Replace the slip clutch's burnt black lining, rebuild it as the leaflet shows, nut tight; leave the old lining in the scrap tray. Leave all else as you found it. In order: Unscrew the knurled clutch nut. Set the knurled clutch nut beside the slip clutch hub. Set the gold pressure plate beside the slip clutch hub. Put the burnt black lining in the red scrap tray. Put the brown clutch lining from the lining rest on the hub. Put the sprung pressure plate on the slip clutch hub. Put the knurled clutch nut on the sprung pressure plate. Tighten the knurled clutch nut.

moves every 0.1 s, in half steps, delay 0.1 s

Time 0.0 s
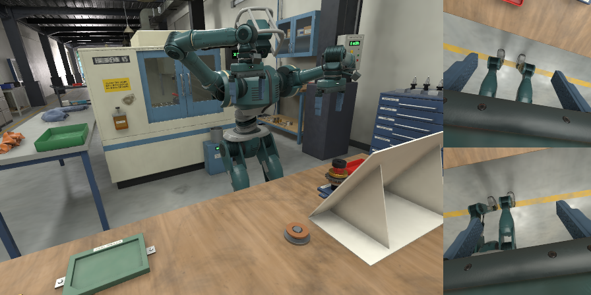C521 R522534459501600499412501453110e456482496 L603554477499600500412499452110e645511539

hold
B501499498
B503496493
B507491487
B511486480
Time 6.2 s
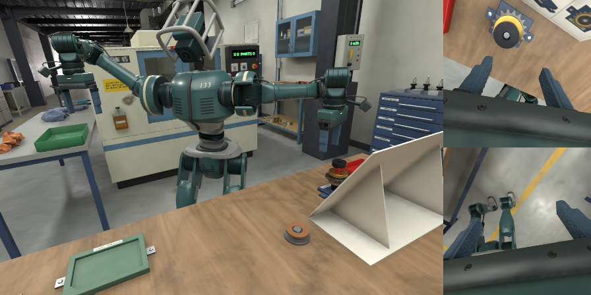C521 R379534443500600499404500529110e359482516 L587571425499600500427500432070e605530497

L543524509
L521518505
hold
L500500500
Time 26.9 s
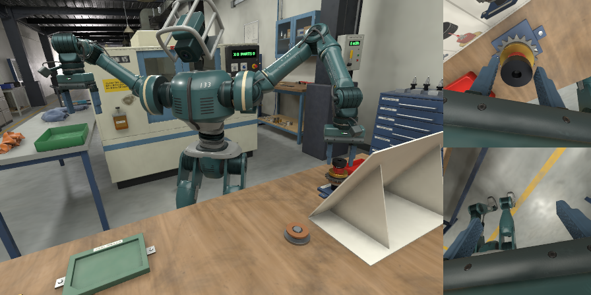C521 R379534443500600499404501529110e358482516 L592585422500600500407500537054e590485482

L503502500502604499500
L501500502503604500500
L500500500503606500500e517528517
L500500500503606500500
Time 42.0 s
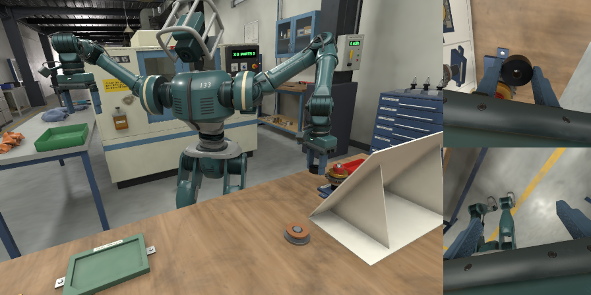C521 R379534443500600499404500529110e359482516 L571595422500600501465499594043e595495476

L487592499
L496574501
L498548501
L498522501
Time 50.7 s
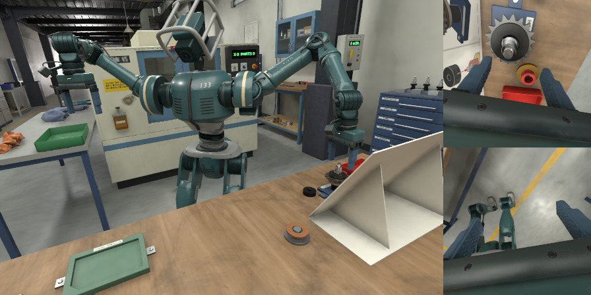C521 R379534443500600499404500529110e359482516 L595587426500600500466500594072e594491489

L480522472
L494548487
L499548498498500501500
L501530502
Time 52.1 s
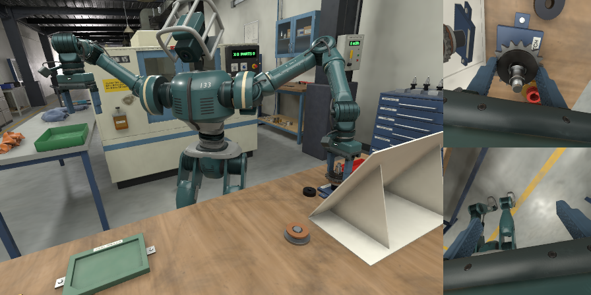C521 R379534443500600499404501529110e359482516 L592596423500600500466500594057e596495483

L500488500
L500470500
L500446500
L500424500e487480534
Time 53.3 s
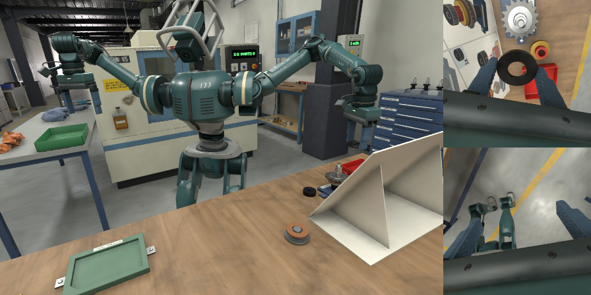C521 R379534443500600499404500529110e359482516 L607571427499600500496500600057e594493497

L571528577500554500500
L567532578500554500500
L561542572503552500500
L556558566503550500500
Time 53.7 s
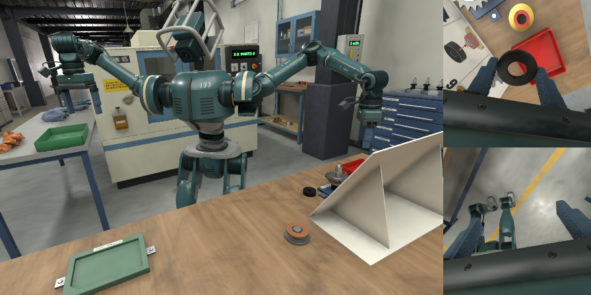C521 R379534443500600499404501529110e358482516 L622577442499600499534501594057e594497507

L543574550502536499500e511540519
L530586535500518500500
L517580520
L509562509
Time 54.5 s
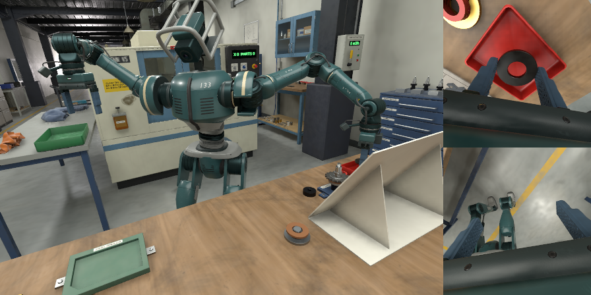C521 R379534443500600499404501529110e359482516 L633601454499600500557500582057e598508509

L500514500
L500532500
L500542500
L500544500
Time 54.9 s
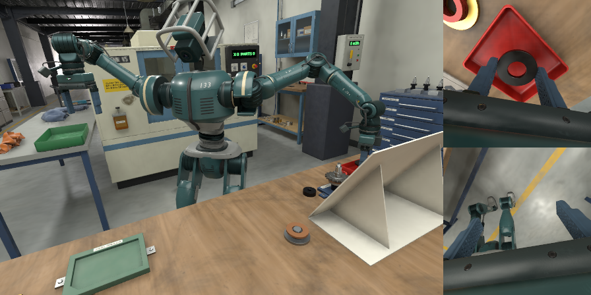C521 R379534443500600499404501529110e359482516 L633605454499600500557500582057e599510507

L500532500
L500520500
L500510500
hold
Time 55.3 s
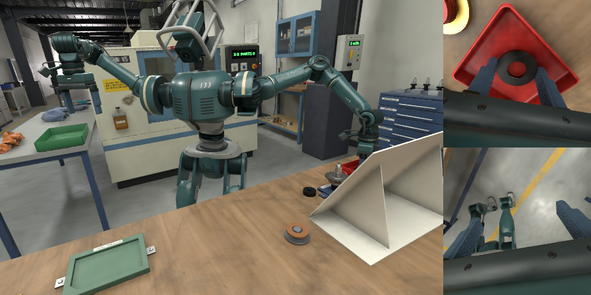C521 R379534443500600499404501529110e359482516 L633611454499600500557500582057e600512506

L500502500
L500502500502500499500
hold
hold
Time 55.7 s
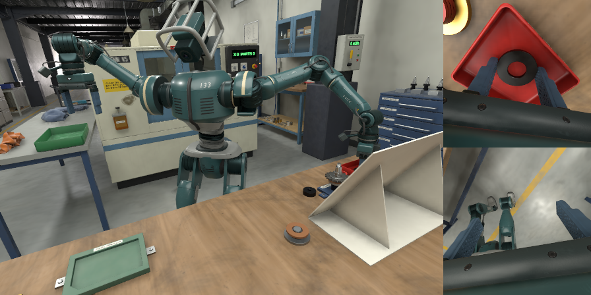C521 R379534443500600499404501529110e359482516 L633611454500600500557500582057e600512506

L500502500500500500517
Le501506504
hold
hold
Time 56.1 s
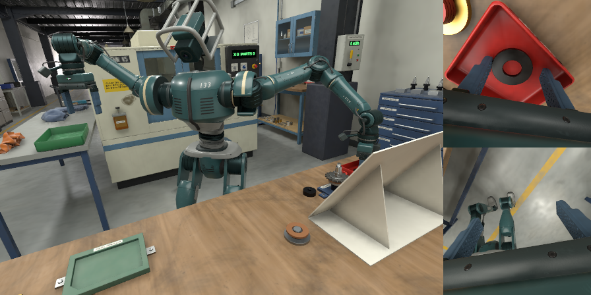C521 R379534443500600499404501529110e359482516 L633611454500600500557501582074e600512506

L500498500
L500478500
L499448498
L496418498
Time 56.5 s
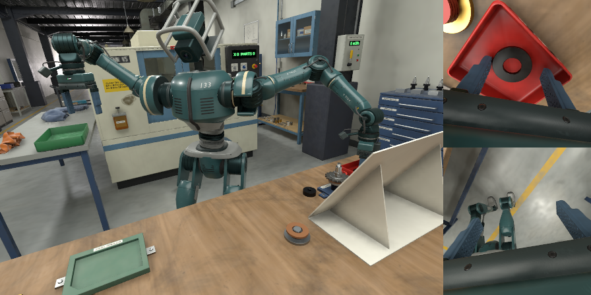C521 R379534443500600499404500529110e359482516 L633608454500600500557500582074e600512507

L492400496e478464528
L486394490e477464526
L478396483500498500500e478464518
L465402471500490500500
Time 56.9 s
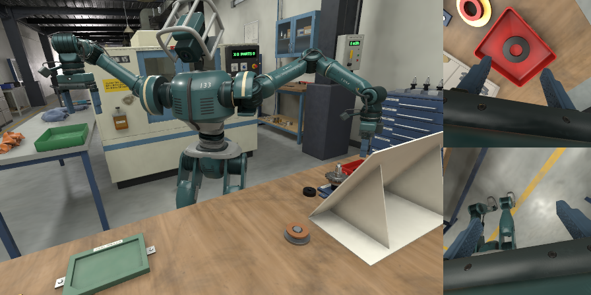C521 R379534443500600499404500529110e359482516 L631587453500600500557500582074e595504512

L450418460500482500500
L433448447500476500500
L421476436500474500500
L413494432498474501500
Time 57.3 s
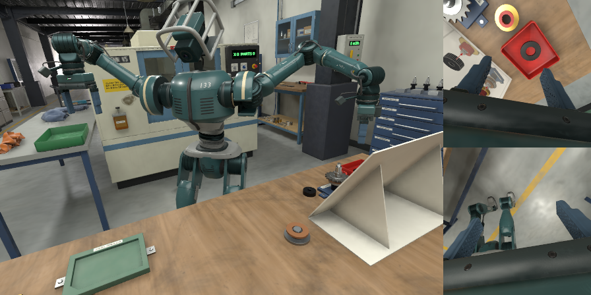C521 R379534443500600499404500529110e359482516 L619572444501600500545499589074e592496511

L412502430498474501500e508492455
L413502432498474501500e511496450
L413504432498476501500e511498443
L412504430498476501500e511500436
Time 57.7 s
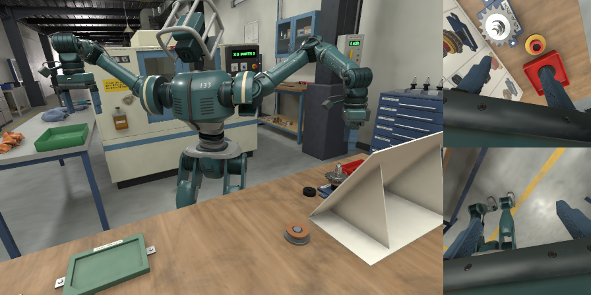C521 R379534443500600499404500529110e359482516 L600572429500600500528500596074e593493501

L413504432498474501500
L412502430498474501500
L412502430498474501500
L412504430500474500500
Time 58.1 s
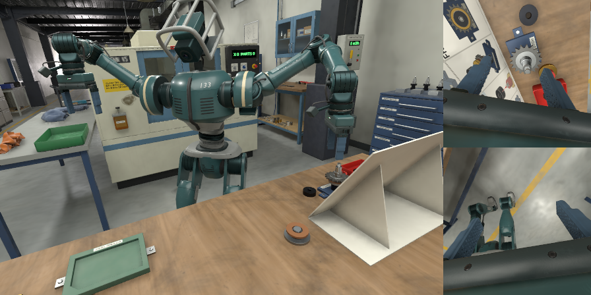C521 R379534443500600499404500529110e359482516 L582573415500600500510500600074e595493487

L415504432498474501500
L419504437498476501500
L426500440497478500500
L427500441497478500500
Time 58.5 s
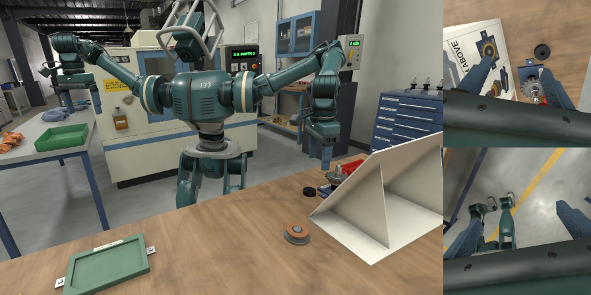C521 R379534443500600499404500529110e359482516 L564573401500600501492499600074e596499469

L430500442498478501500
L430502439498480501500
L428500433498480501500
L434504427498478501500
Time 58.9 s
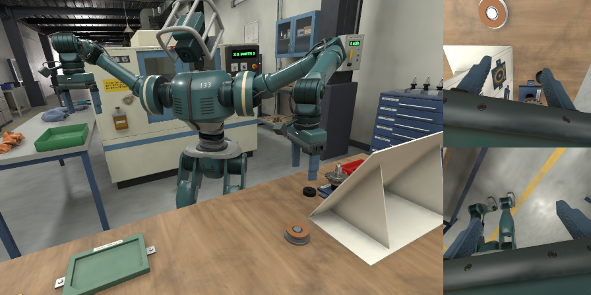C521 R379534443500600499404500529110e359482516 L550574389501600501476499597074e589498452

L453510420498478501500
L480528426497480502500
L499558450496484501500
L506582471497490500500
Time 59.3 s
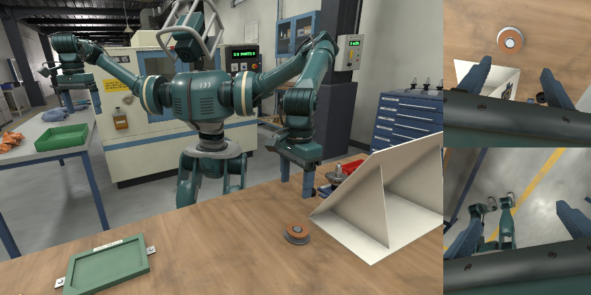C521 R379534443500600499404500529110e359482516 L542578374500600501461499592074e575495437

L507594485
L504588492e493540473
L503570498498500501500
L502548499
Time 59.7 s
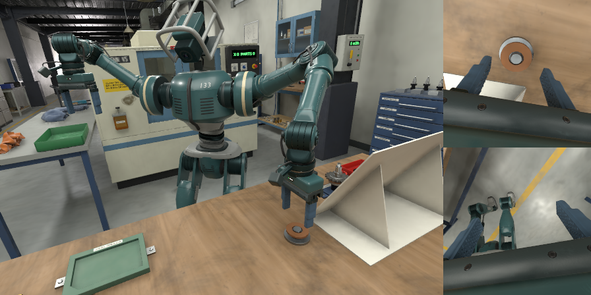C521 R379534443500600499404501529110e359482516 L543597372500600501458499591074e571502429

L502522499
hold
L500500500
hold
L500506500
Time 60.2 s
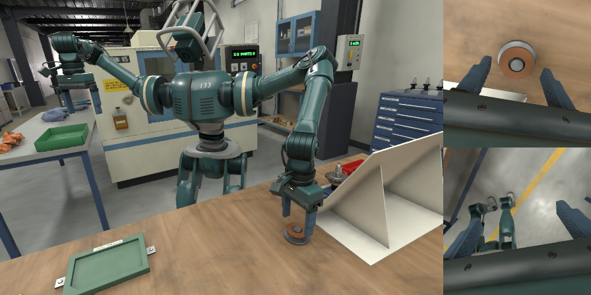C521 R379534443500600499404501529110e359482516 L543602371500600500457500590074e571505427

L502520503
L505530504
L505528504
L501518502
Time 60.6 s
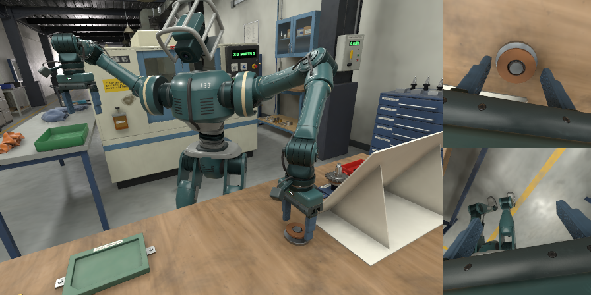C521 R379534443500600499404500529110e359482516 L544606372500600500457500590074e570507426

L500508500
L500502500
hold
hold
L500500500500500500470
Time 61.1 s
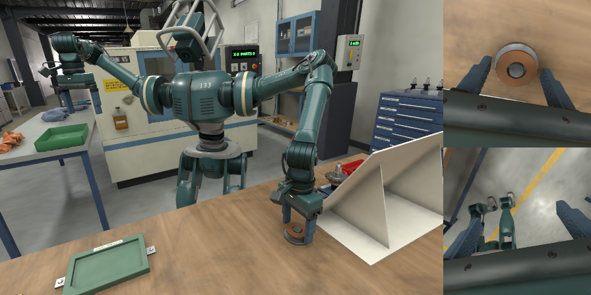C521 R379534443500600499404500529110e359482516 L544608372500600500457500591074e570508426

hold
hold
hold
hold
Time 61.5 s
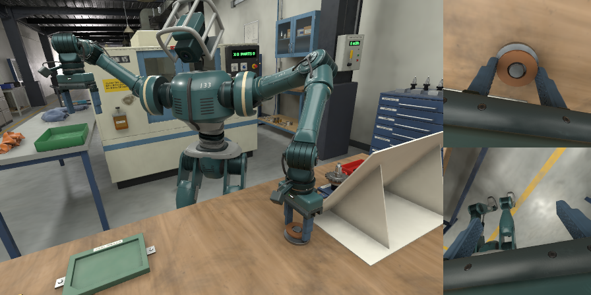C521 R379534443500600499404500529110e359482516 L544608372500600500457500591056e570508426

hold
L500494500
L500478500
L500456503
L499434506
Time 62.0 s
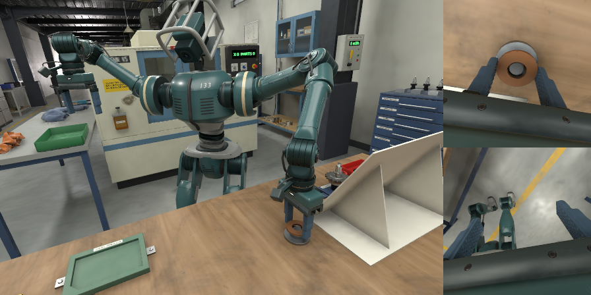C521 R379534443500600499404500529110e359482516 L544603372500600500458500591056e571505427

L497420517
L493418535e527460545
L493430556e534464552
L496456574e539474556
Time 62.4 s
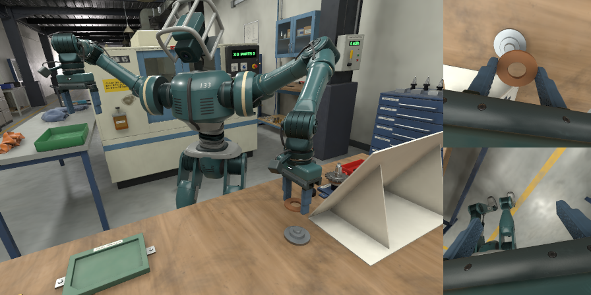C521 R379534443500600499404501529110e359482516 L542587379500600500458500591056e576497437

L509476582500500497500e545486561
L530490577e552500566
L546494568
L556498558
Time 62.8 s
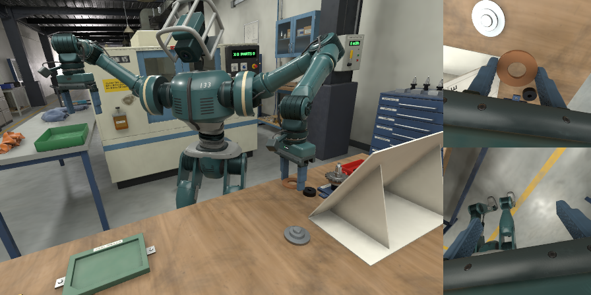C521 R379534443500600499404501529110e359482516 L547583395500600499458501591056e587497451

L561498552
L565500547502498499500
L571500545
L581498546
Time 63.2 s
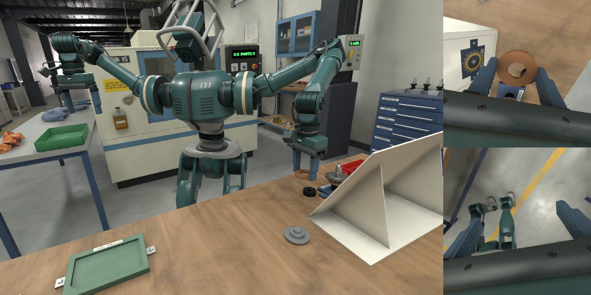C521 R379534443500600499404501529110e359482516 L561583406500600500457500590056e594498466

L584498546
L587498546
L589498547502500499500
L587496546
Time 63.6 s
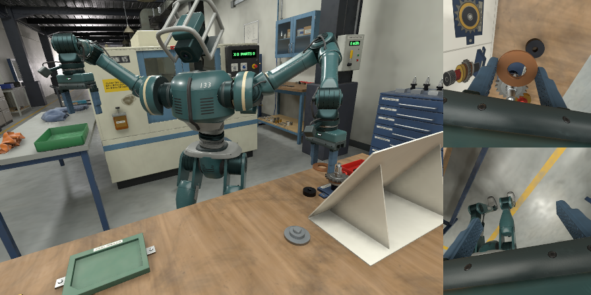C521 R379534443500600499404501529110e359482516 L579583415500600500457500590056e594492480

L578498541
L559498532
L539498521
L517498510
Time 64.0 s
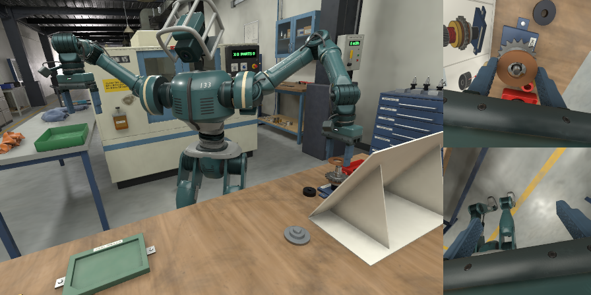C521 R379534443500600499404501529110e359482516 L592583422500600500457500590056e593490487

L504500502
hold
hold
L500502500
L500506500
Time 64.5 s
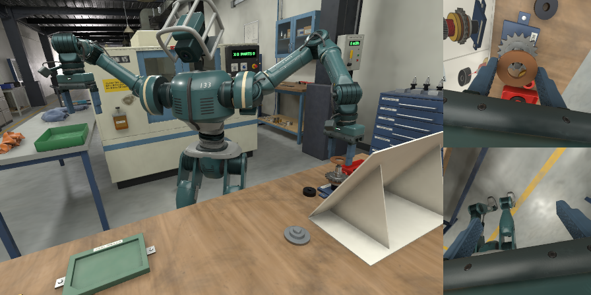C521 R379534443500600499404501529110e359482516 L592583423501600500457500590056e593489488

L500510500
L500510500
L500510500
L500512500
